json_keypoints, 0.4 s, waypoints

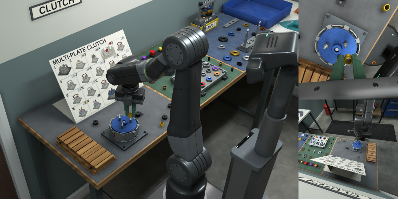R 410 -59 994, 0 -1 -100, -86 -51 0, 16. Base. Camera -395 713 1945, 53 -58 -62, -73 -69 2
{"arm": {"points": [409.8, -58.4, 1113.8, 425.2, -50.1, 993.8, 394.7, -68.2, 993.8]}, "base": [0.0, 0.0, 0.000]}

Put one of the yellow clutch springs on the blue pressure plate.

{"arm": {"points": [423.0, -23.7, 1110.8, 431.4, -18.6, 990.8, 414.1, -29.0, 990.9]}, "base": [0.0, -0.1, 0.000]}
